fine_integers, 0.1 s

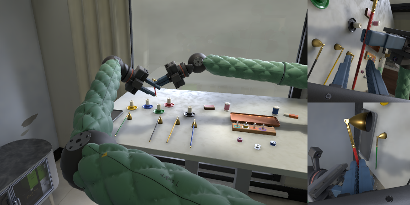R 1012 -87 177, 50 73 -46, -12 -47 -88, 3. L 975 -55 165, -27 -79 -55, -40 -43 81, 28. Camera 236 468 457, 77 -53 -36, -58 -82 -1
101222,-8672,17703,-20325,4506,-4746,349,97478,-5494,16533,20736,-6032,-562,2782

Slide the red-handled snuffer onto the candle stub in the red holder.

101237,-8692,17707,-20320,4507,-4741,35,97530,-5546,16551,20734,-6032,-562,0
